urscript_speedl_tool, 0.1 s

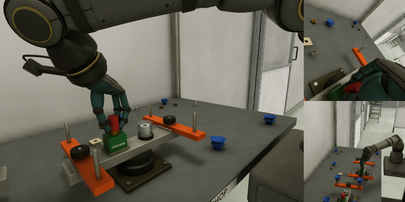R -87 127 334, 0 100 0, 52 0 85, 14, tips 13 25 104, 17 51 105, 4 53 105. Base. Camera 247, -1 23 97, 100 6 0

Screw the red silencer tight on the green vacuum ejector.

speedl(in_tool([0.000, 0.000, 0.000, 0.00, 0.00, 0.00]), a=5)
rq_move(216)
set_thumb([-0.028, -0.103, 0.030])
set_index([0.006, 0.074, 0.022])
set_middle([-0.001, 0.049, 0.018])
set_base([0.000, 0.000, 0.00])
